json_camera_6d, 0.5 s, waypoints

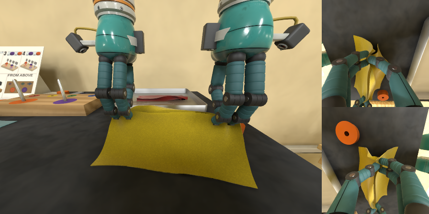R 105 12 190, -1 94 34, -4 34 -94, 0, tips 0 2 143, 12 15 144, -12 13 146. L -71 2 219, 0 94 33, 5 -33 94, 0, tips 0 -9 141, 12 -22 145, -12 -22 145. Base. Head 0 20. Camera 154, 0 -94 -34
{"right": {"position": [0.105, 0.012, 0.190], "rotation": [0.999, 0.021, -0.038, -0.043, 0.336, -0.941], "gripper": 0.000, "thumb": [0.000, 0.002, 0.143], "index": [0.012, 0.015, 0.144], "middle": [-0.012, 0.013, 0.146]}, "left": {"position": [-0.071, 0.002, 0.219], "rotation": [-0.999, -0.021, 0.050, 0.054, -0.327, 0.943], "gripper": 0.000, "thumb": [0.000, -0.009, 0.141], "index": [0.012, -0.022, 0.145], "middle": [-0.012, -0.022, 0.145]}, "base": [0.000, 0.000, 0.000], "head": [0.001, 0.350]}

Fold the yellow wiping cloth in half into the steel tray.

{"right": {"position": [0.107, -0.035, 0.187], "rotation": [0.999, 0.020, -0.039, -0.043, 0.335, -0.941], "gripper": 0.000, "thumb": [0.000, 0.021, 0.130], "index": [0.012, 0.005, 0.140], "middle": [-0.012, -0.008, 0.137]}, "left": {"position": [-0.070, -0.044, 0.212], "rotation": [-0.999, -0.021, 0.050, 0.054, -0.326, 0.944], "gripper": 0.000, "thumb": [0.000, -0.022, 0.130], "index": [0.012, -0.008, 0.140], "middle": [-0.012, -0.009, 0.141]}, "base": [0.000, 0.000, 0.000], "head": [0.001, 0.350]}
